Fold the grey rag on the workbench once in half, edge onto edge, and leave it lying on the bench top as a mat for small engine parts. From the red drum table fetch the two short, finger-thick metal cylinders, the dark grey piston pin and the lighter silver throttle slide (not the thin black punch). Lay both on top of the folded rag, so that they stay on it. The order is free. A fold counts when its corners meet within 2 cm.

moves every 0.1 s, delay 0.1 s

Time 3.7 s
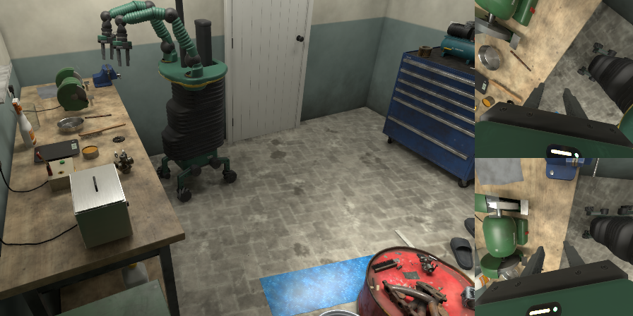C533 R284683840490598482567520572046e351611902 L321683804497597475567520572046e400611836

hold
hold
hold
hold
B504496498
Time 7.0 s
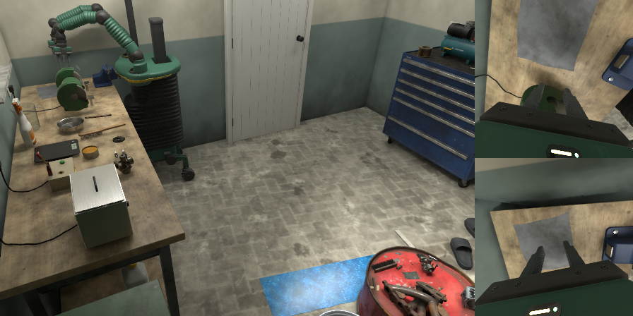C533 R173706888492599491581511557046e249620930 L202706846498598482581512557046e282620862

R480540495503501498500 L480540495503500498500
R479540495503501498500 L480540496503500498500
R480539496504500498500 L480540496504500498500
R481539496503500498500 L481539496504500498500
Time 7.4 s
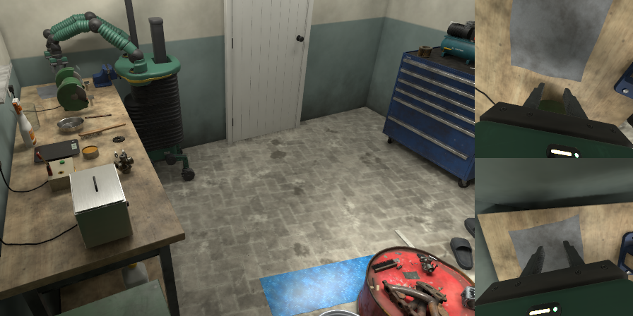C533 R164724886497600496582505557046e236633923 L193724844503599487582505557046e268632859

R482537495503500498500 L482538496503500499500
R484534496502500499500 L484534497503500499500
R490528497501500500500 L490528497
R495521499 L496521498
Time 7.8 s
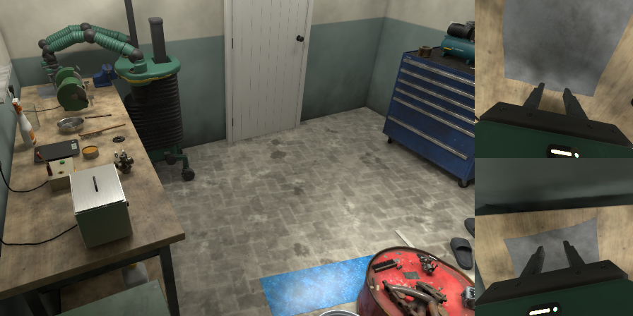C533 R156740884500600500582500557046e226651918 L185740842506600492582499558046e258648856

R500512499 L500512500
R502506500 L501506500
R502502500
hold
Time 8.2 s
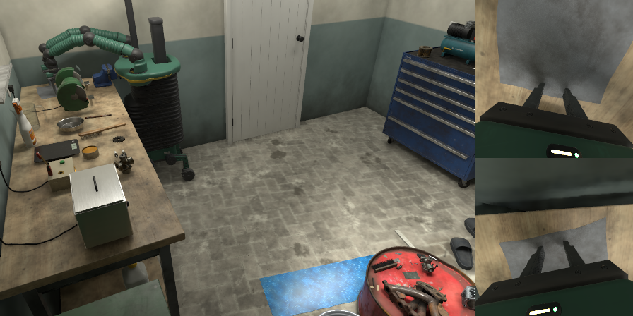C533 R155745884500600500582500557046e224656917 L185746842506600492582500557046e255653855

hold
hold
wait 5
R501500501 L502501501
R500506502 L501506502
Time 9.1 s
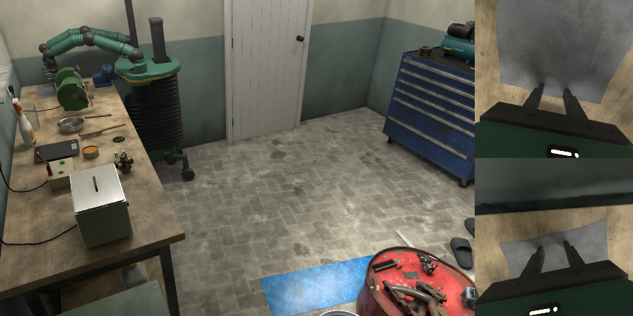C533 R155746884500600500582500557046e224656917 L185746842505600492582500557046e255653855

R500508502 L500508501
R501506501 L500506500
R502502501 L501503500
R502502501
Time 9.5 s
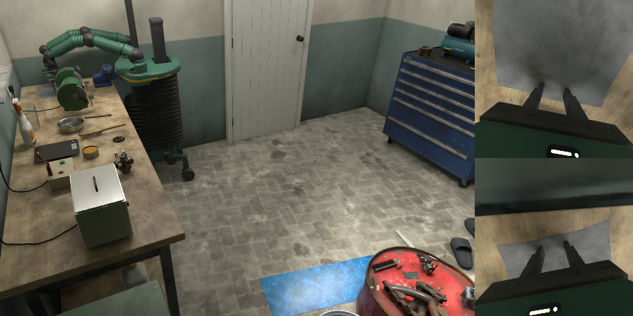C533 R155748884499600500582500557046e223657917 L184748842505600492582500557046e255654855

hold
R501502500 L502502500
R501502500500500500490 L502502500500500500490
R501502501 L501502500
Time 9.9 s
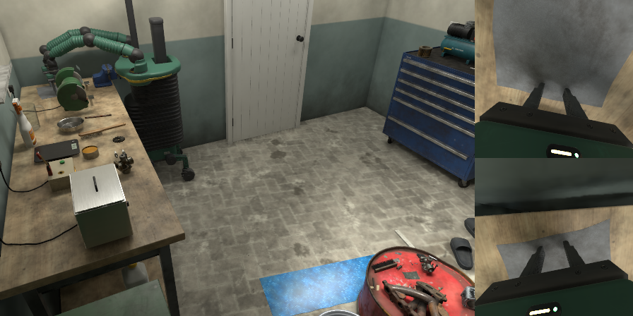C533 R155748884499600500582500557046e223658917 L184748842505600492582500557046e255655855

R500502501500500500490 L501502501500500499490
R500502501500500500490
R499502502500500500490 L500503502
R499501502500500500490 L500503502500501500490
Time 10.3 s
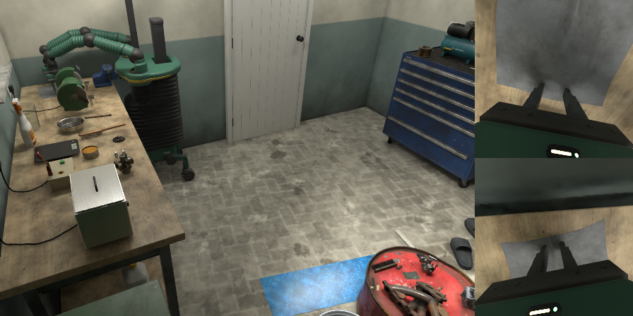C533 R155748885499600500582500557026e223658917 L184748842505600492582500558042e254655855

R499502502500500500490 L500502502500501500490
R499502502500500500492 L500502502500500500490
R500502502500500500492 L500503502500500500490
R500502502 L500503502500500500490
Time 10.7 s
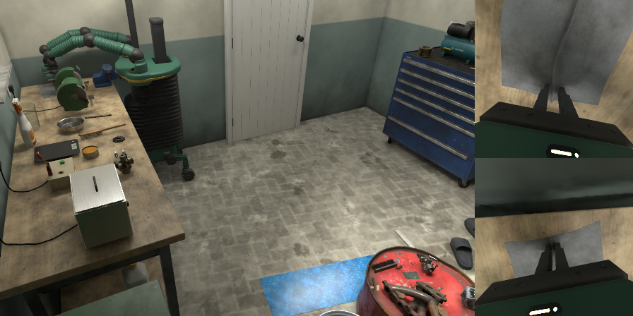C533 R154748885499600500582500557008e223658918 L184748843505600492582500557022e254655855

R500502502500500500495 L500503501500500500492
L500503501500500499494
R500502501
hold
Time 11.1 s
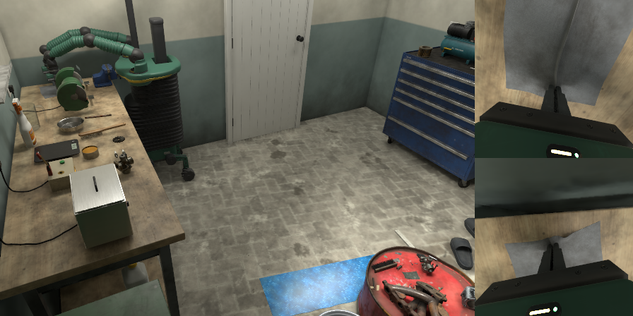C533 R154748885499600500582501557002e223658918 L184748843505600492582500557005e254656856

hold
R500495501500501500504 L501496500499500501497
R500488500499501501500 L500488499498501502500
R500478499498502503500 L499478498497502502500
